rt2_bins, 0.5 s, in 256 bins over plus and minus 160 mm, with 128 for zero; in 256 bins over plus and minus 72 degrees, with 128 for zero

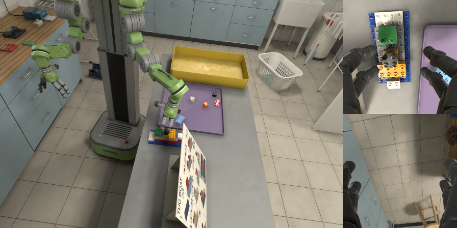R 428 -166 107, 0 0 -100, 0 100 0, 126, tips 18 -74 147, 18 74 147, -18 74 147, -18 -74 147. L 470 519 107, 1 -16 -99, -100 -9 0, 68, tips 18 42 147, 18 -42 147, -18 -42 146, -18 42 147. Base. Camera 1301 673 1044, -69 -11 -71, -24 97 8

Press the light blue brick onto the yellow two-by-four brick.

0 128 128 128 128 128 128 0 128 128 128 128 128 128 128 128 128 128 128 128 51 150 112 126 127 101 111 128 128 128 128 128 128 128 128 128 128 128 128 128 128 128
